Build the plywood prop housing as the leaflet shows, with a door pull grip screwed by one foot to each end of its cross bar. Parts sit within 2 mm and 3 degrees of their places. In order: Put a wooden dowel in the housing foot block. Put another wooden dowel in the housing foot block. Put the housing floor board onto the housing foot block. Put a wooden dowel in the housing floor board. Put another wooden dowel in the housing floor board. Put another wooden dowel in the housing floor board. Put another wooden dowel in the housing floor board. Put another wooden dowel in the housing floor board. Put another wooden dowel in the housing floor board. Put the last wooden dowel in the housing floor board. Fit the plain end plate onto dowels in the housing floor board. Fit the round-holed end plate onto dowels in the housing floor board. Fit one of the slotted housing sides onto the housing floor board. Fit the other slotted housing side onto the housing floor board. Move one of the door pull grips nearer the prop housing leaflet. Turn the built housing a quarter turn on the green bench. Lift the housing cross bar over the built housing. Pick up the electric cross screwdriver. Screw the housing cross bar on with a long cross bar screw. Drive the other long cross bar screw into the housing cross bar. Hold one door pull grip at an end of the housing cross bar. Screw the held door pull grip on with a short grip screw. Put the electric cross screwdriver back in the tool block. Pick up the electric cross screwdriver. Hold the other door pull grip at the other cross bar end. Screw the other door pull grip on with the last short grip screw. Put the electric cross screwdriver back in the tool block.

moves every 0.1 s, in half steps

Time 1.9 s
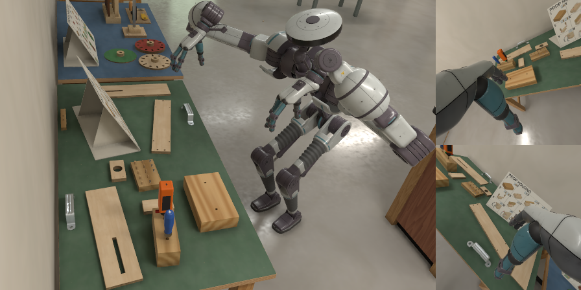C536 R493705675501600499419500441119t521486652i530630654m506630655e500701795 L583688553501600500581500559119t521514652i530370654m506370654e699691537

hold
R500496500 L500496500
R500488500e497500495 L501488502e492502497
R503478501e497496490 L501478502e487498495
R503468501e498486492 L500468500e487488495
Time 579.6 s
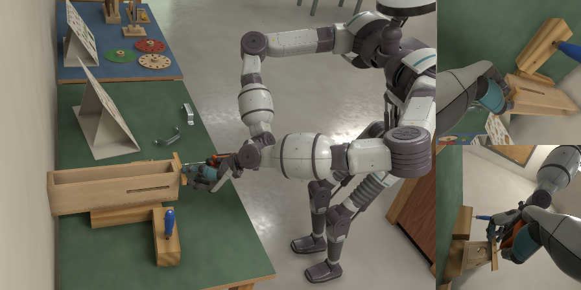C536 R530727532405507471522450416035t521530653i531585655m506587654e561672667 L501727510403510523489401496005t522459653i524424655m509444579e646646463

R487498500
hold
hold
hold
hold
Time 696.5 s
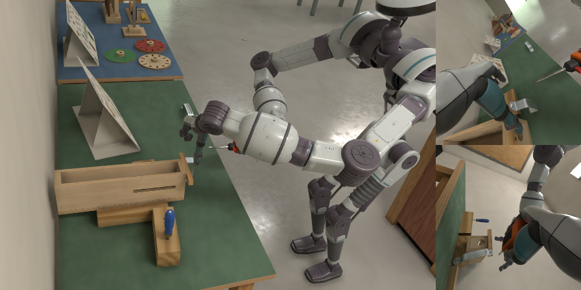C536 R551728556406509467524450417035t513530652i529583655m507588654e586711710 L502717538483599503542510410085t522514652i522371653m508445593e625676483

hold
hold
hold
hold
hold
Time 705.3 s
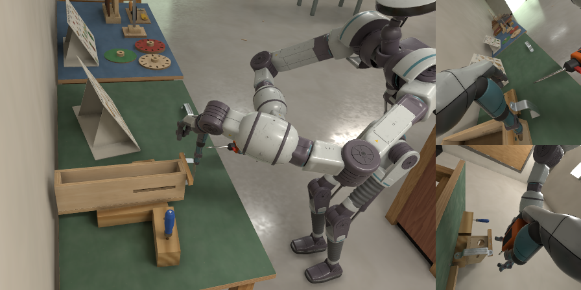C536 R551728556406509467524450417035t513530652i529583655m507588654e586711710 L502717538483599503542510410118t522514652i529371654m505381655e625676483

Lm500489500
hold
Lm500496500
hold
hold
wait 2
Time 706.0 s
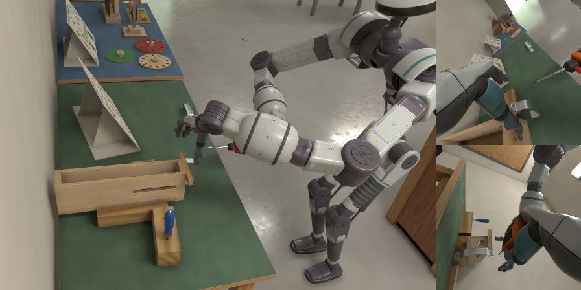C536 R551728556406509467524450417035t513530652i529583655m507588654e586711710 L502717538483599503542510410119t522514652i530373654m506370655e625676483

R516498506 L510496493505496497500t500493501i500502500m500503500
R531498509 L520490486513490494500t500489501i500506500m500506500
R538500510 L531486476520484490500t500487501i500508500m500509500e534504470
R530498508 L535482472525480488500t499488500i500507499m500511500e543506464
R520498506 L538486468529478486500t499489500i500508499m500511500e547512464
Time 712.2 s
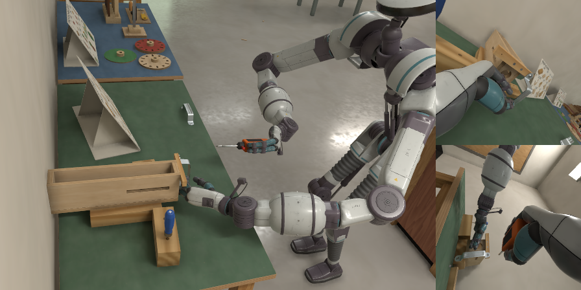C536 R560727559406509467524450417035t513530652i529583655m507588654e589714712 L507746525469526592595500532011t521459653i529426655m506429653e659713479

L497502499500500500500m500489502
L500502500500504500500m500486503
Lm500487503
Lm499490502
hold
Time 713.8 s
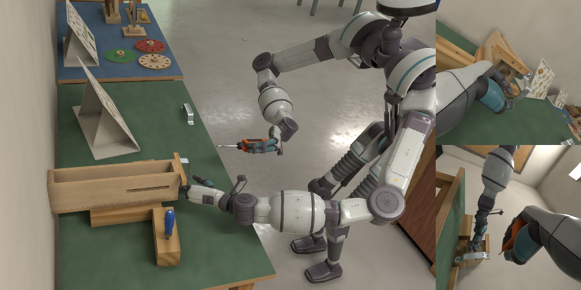C536 R560727559406509467524450417035t513530652i529583655m507588654e589714712 L507746528468526591594500533013t521459653i529426655m505425654e660713479

L492498502i500497500m501489502
L497498504501506502500
L499498503501502502500m501489501
L496496502500500500500
L496496500498498501500m500493500
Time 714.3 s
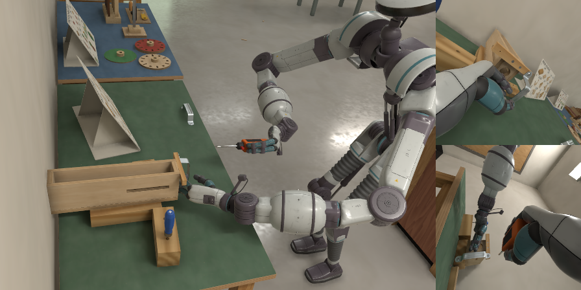C536 R559727559406509467524450417035t513530652i529583655m507588654e589714712 L507746529467526591594499535019t521461653i529423655m506419655e661713479

L495496498499496503500m500495500
L496496497499496503500
L498496496500494500500m500496501
L499496494500494500500m500497501
L500498496498494501500m500498501
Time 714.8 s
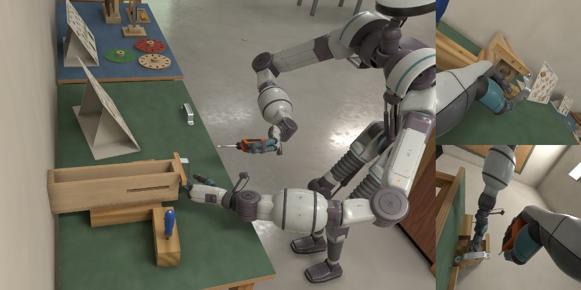C536 R559727559406509467524450417035t513530652i529583655m507588654e589714712 L507746529461526588592499540020t521461653i529423655m506418655e663713477

L499500498498494501500m500500501
L500500500500494500500m500501500
L500500500500496500500m500502500
Lm500504499
Lm500504499
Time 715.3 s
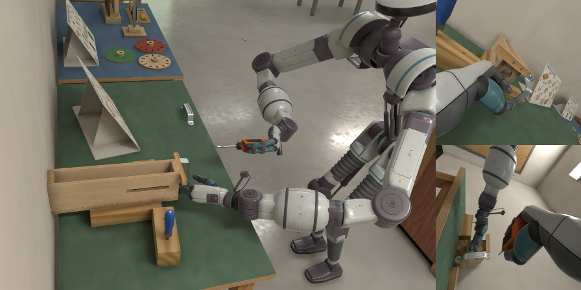C536 R559728559406510467524450417035t513530652i529583655m507588654e589714712 L506746528457526587590500544019t521461653i529423655m506419655e664713477

hold
hold
R482498491 L498498510
R465500479501500497500 L496498520
R454500473 L494498525
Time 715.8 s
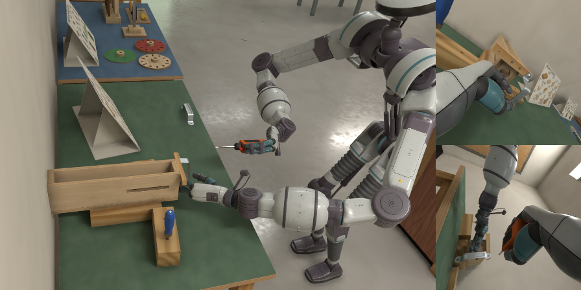C536 R556728557406510467524450417035t513530652i529583655m507588654e588713711 L506745530457526587590500544018t521461653i529423655m506422655e663712477

R451500472500500496500e481490474 L495500522
R451498472e478486473 L495498522
R451498472501500497500e481488474 L496498520
R453500472503500496500e485492474 L498498514
R453500472e484490472 Lt500499500i500502500m500502500
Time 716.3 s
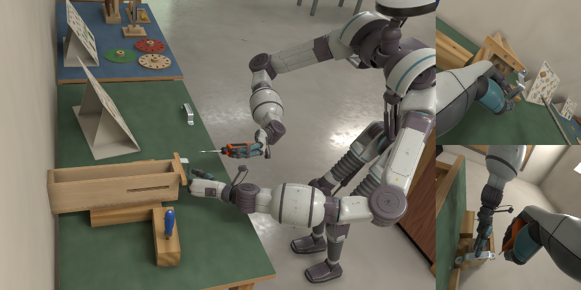C536 R543728549406513467523450416035t513530652i529583655m507588654e584712703 L505745535458526587590500544018t521461653i529423655m506422655e661712477

R454500473500500496500e483490475 L500498500t500496500i500506500m500505500
R457500474e486492476 Lm500505500
R466498481501500497500e489494481 Lt500496500i500506500m500505500
R476496487e491492486 Lt500496500i500501499m500500499
R490500494 Lt500496500
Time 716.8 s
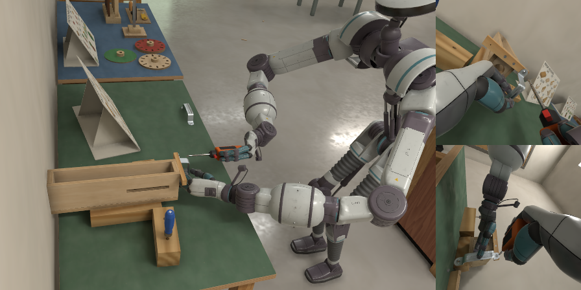C536 R533729543407515467522450416035t513530652i529583655m507588654e580710698 L505745535457526587590500544008t522456653i529428655m506427655e661712477

R495498498 Lt500496500
Lt500496500
R500500500 Lt500496500i501500500
Lt500496500
Lt501493497i500505498m500502499
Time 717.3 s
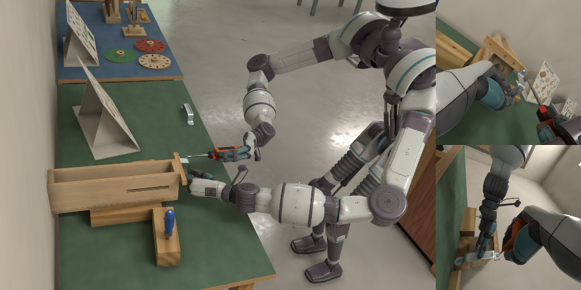C536 R532729543407515467522450416035t513530652i529583655m507588654e580710697 L505745535458526587590500544006t522452654i530426655m506425654e661712477

Lt502484494i499511496m500506498
Lt503478490i499516494m500508497
R500498500
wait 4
L502498499
hold
hold
L500498500
hold
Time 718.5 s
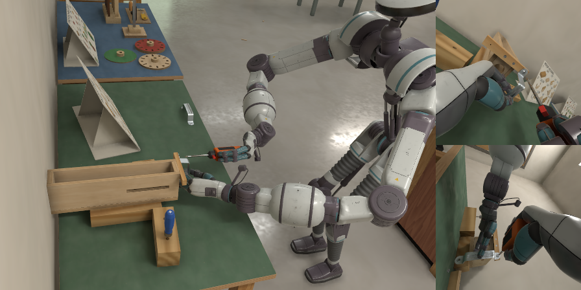C536 R532729543407515467522450416035t513530652i529583655m507588654e580710697 L505745535458526587590500544002t521450652i530428654m506426654e661712477

R497498499
R489496496 L500498500503498501500
R481496493 L501500502504498503500
R481496493 L501500502504500503500
R489496496 L501500502503500501500
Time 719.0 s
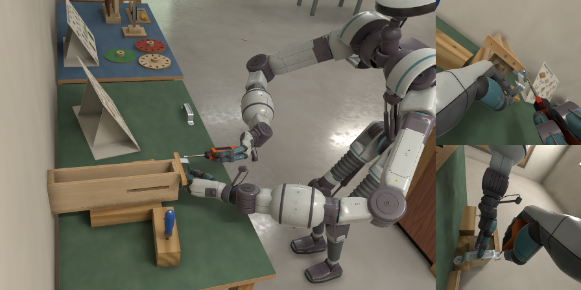C536 R529728542407515467522450416035t513530652i529583655m507588654e580709696 L505745535457524587590500544002t521450652i530428654m506426654e662714479

hold
R500498500
hold
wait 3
R497500499 L501500502503500501500
R495500498
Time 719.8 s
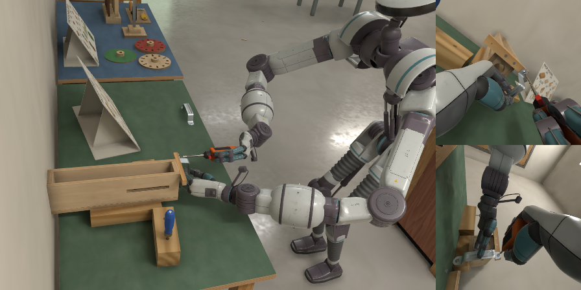C536 R528728541407515467522450416035t513530652i529583655m507588654e580709695 L505745536457523587589499545002t522450652i530428654m506426654e662715479

R495500498
R495498498
R495498498 L500498500
R493498499
R493498499
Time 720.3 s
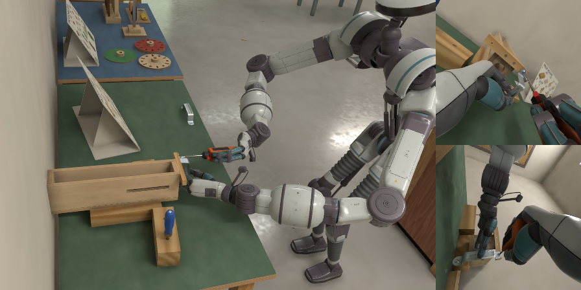C536 R527728541407514467522450416035t513530652i529583655m507589654e579709695 L505745536457523587590499545002t521450652i530428654m506426654e662715480

R493498499 Lt503480492m501507497
R500500500 L500500500
hold
R500500500
hold
hold
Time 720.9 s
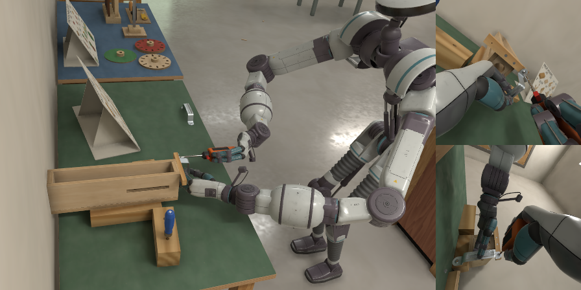C536 R527728541407514467522450416035t513530652i529583655m507588654e580710695 L505745536457523587590500545002t522450652i530428654m506426654e662715480

hold
R496498500501500497500
R486498498
R478498495t504537488m500485495
R476500496
R477500498t512538488i500476491
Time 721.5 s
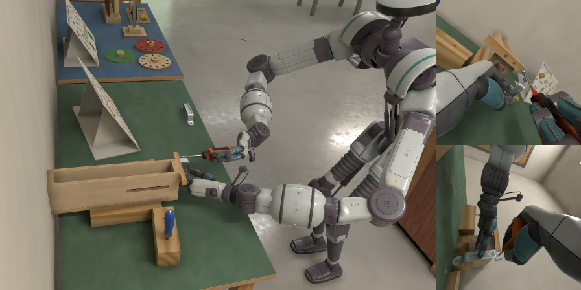C536 R526728541407515467521450416035t510530651i530582655m507589654e580710694 L505745536457523587589500545002t522450652i530428654m506426654e662715480

hold
R477496498
R477498498497498499500
hold
R476498496
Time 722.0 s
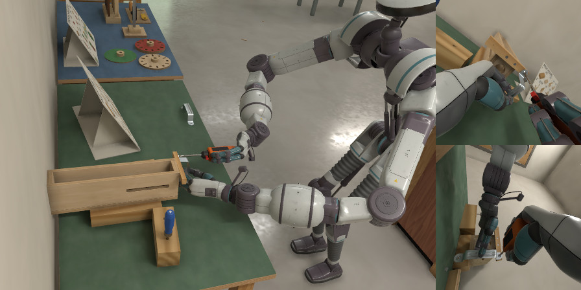C536 R526728541407515467521451416035t509530651i530581654m508590654e579709695 L505745536457523587589500545002t522449652i530427654m506426654e662715480

hold
hold
hold
hold
R475496494
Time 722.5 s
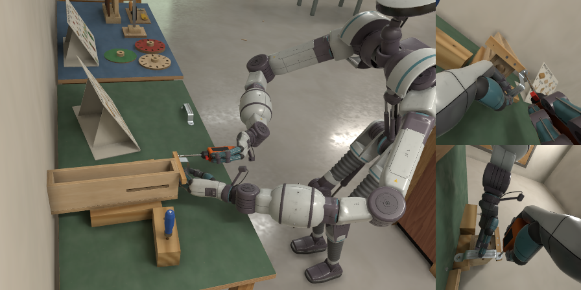C536 R526729541407515468521451415035t509530651i531581654m508590654e579709694 L505745536456523587589500545002t522449652i530427654m506426654e662715480

hold
hold
hold
hold
R476496496495498498500
hold
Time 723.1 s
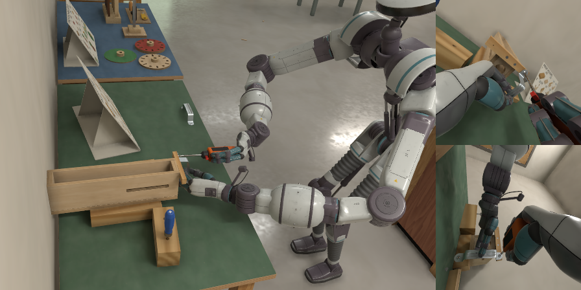C536 R526728541407515468521451416035t509530651i531581654m508590654e579709694 L505745536456523587589500545002t522449652i530427654m506426654e662715480

hold
Lt504481493i499516494m500508497
hold
hold
R473498495
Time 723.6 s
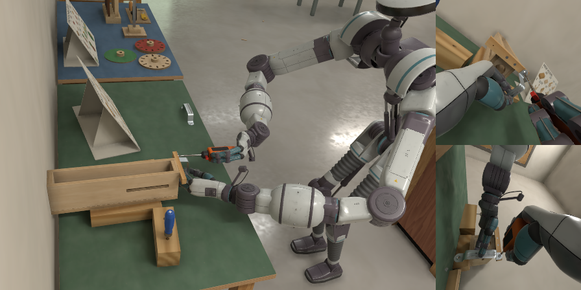C536 R526728541407515468521451416035t509530651i531581654m508590654e579710694 L505745536456523587589500545002t521449652i529427654m506426654e662715480

hold
hold
hold
R494494501493498499500
R510492506
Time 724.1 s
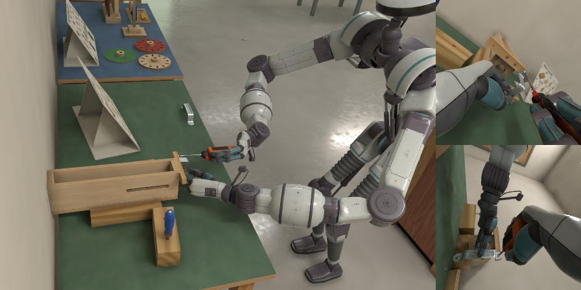C536 R526728541406515468521449416035t513530652i530582654m507589654e580710695 L505745536457523587589500545002t521449652i529427654m506426654e662715480

R518496505
R520498504t507538487m499487496
R512498503498498501500
Rt503539487i499475491m500489497
hold
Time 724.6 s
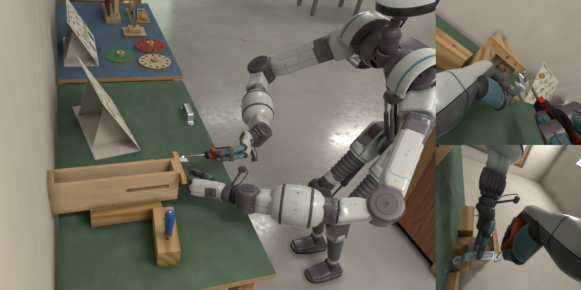C536 R529728542407514467522448417036t517529652i530583654m506587654e581712696 L505745536457523587589500545002t522449652i529428654m506426654e662715480

R500498500t503539487
hold
Rt502538487
hold
hold
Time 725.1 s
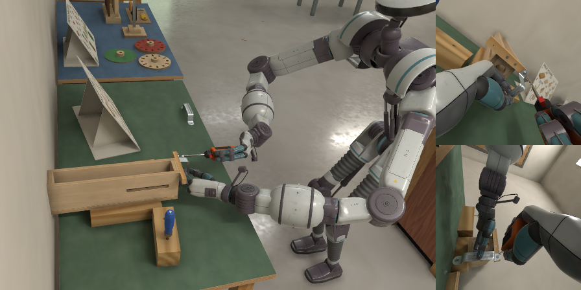C536 R529728542407514466522448417035t514529652i530583654m507588654e581712696 L505745536457523587590500545002t522449652i529428654m506426654e662715480

L501500502
Rt503538488m500487496 L502500504
L502500504
hold
hold
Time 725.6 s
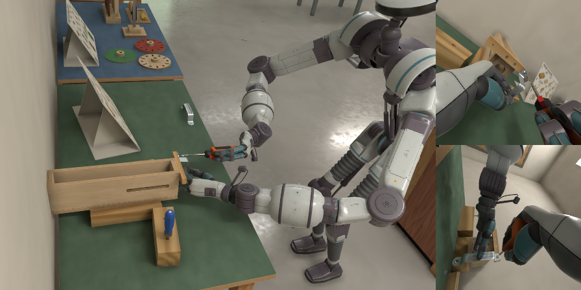C536 R529728542407514466522448417035t512529652i530582654m507588654e581712696 L504745536457523587589500545002t522449652i529428654m506426654e662715480

Rt504537488
hold
hold
L501500502
Rt504537488m500486496 L500500504
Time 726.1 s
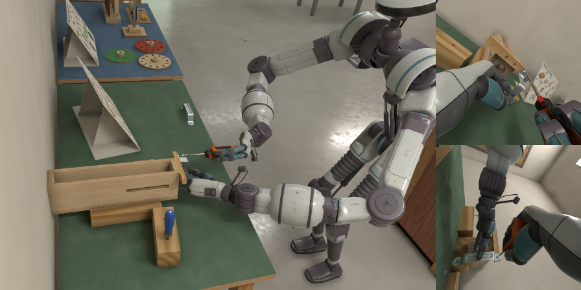C536 R529728542407514466522448417035t511530652i530582654m507588654e581712696 L504745536457523587589500545002t522449652i529428654m506426654e662715480

L500500504
L500500504
hold
L499500503
hold
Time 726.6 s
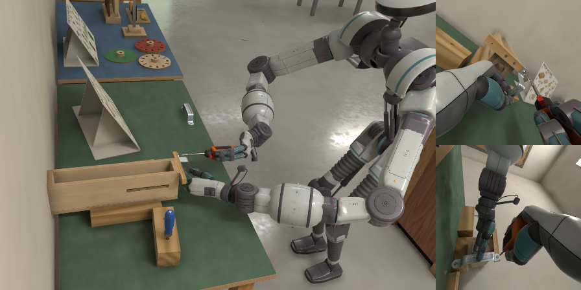C536 R529728542407514466522448417035t510530651i530582654m507589654e581712696 L504745537457523587590500545002t522449652i529428654m506426654e661716480

Rt504537488i500477492
hold
hold
hold
hold
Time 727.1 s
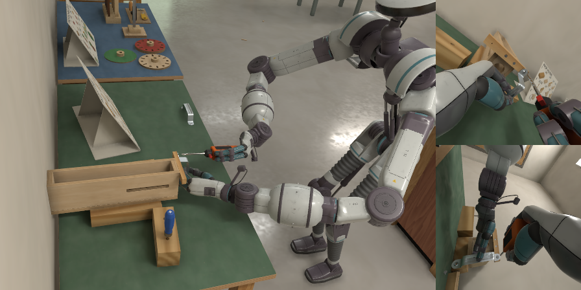C536 R529728542407514466522448417035t508530651i531581654m507589654e581712696 L504745537457523587590500545002t522449652i529428654m506426654e661716480

hold
L501500502
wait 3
R496498502
R495498503e495492503
R493498503
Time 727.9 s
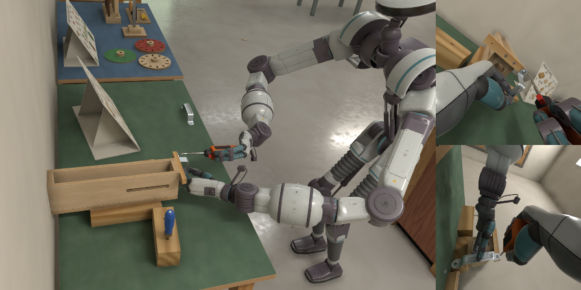C536 R528728542407514466522448417035t508530651i531581654m507589654e581711697 L504745537457523587590500545002t522449652i529428654m506426654e661716480

R495498503
hold
hold
hold
R500504500
R500510500
